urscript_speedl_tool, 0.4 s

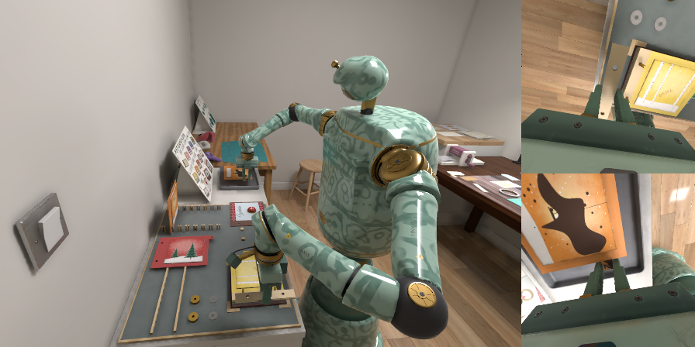R -45 614 1250, -1 100 0, 99 1 13, 18. L 39 551 470, 0 100 -1, -13 1 99, 23. Base. Camera 1462, 2 42 91, 100 -5 0

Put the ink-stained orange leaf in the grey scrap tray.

speedl(in_tool([0.000, -0.001, 0.014, 0.00, 0.00, 0.00]), a=5) # right
rq_move(255) # right
speedl(in_tool([0.000, 0.000, 0.000, 0.00, 0.00, 0.00]), a=5) # left
rq_move(255) # left
set_base([0.000, 0.000, 0.000])
